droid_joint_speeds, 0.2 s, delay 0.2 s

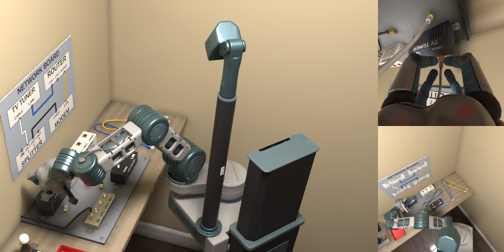R joints -67 -32 30 85 64 46 -14, 289 577 138, 62 7 -78, 39 84 39, 28, tips 0 -22 157, 22 0 157, 0 25 158, -24 0 158. Torso joints 552. Base. Camera -909 912 1312, 64 -47 -61, -55 -83 7

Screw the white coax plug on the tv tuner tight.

[0.20, -0.17, -0.16, 0.28, -0.35, -0.11, 0.22, 0.83, 0.000, 0.000, 0.000, 0.000, 0.000, 0.000, 0.000, 0.000, 0.000, 0.006, 0.000, 0.001, 0.000, 0.000, 0.000, 0.00]
